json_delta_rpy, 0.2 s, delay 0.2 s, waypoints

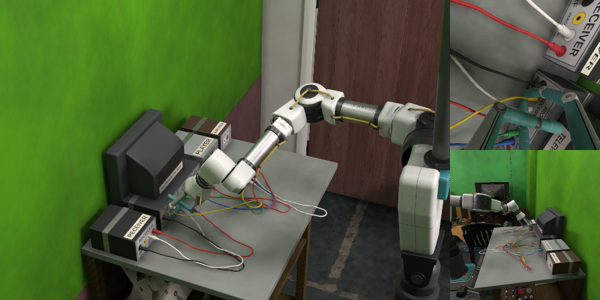R 763 9 44, 54 -7 -84, 83 -10 54, 33, tips 0 53 154, 7 0 198, -8 3 198. Base. Camera -84 1517 1454, 34 -76 -56, -92 -40 -1

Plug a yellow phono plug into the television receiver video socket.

{"arm": {"position": {"x": 0.9, "y": 0.3, "z": 1.3}, "rotation": {"roll": -0.1, "pitch": -0.6, "yaw": 0.0}, "grip": 0.27, "index": {"index_x": 12.2, "index_y": 7.6, "index_z": -0.9}, "middle": {"middle_x": -9.8, "middle_y": 6.6, "middle_z": 0.1}}, "base": {"forward": -0.7, "left": 0.0, "turn_left": 0.0}}
